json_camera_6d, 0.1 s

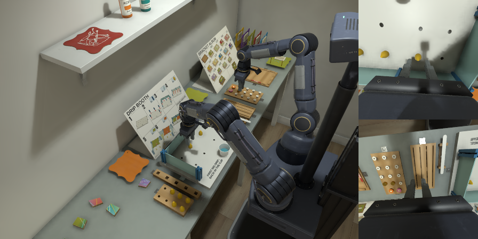R 357 -182 1553, 6 72 69, -55 60 -58, 16. L 56 106 1388, 6 72 69, -55 60 -58, 34. Base. Camera 1097, -6 -72 -69
{"right": {"position": [0.357, -0.182, 1.553], "rotation": [0.834, 0.343, -0.432, -0.548, 0.600, -0.583], "gripper": 0.016}, "left": {"position": [0.056, 0.106, 1.388], "rotation": [0.835, 0.344, -0.429, -0.547, 0.605, -0.579], "gripper": 0.034}, "base": [0.000, 0.000, 0.000]}

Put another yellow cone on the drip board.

{"right": {"position": [0.357, -0.182, 1.553], "rotation": [0.834, 0.343, -0.432, -0.548, 0.600, -0.583], "gripper": 0.016}, "left": {"position": [0.050, 0.079, 1.349], "rotation": [0.835, 0.344, -0.429, -0.546, 0.606, -0.579], "gripper": 0.034}, "base": [0.000, 0.000, 0.000]}
